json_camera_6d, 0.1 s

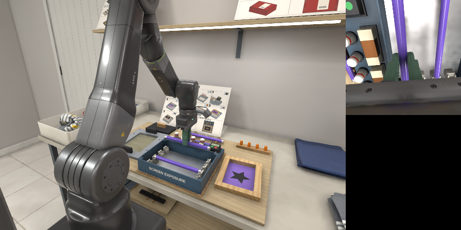R 58 113 790, -1 94 34, -49 29 -82, 14. Base. Camera 1286, 0 -94 -34
{"arm": {"position": [0.058, 0.113, 0.790], "rotation": [0.869, 0.172, -0.463, -0.494, 0.292, -0.819], "gripper": 0.014}, "base": [0.000, 0.000, 0.000]}

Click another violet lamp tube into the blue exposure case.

{"arm": {"position": [0.058, 0.139, 0.800], "rotation": [0.869, 0.172, -0.463, -0.494, 0.296, -0.818], "gripper": 0.009}, "base": [0.000, 0.000, -0.001]}
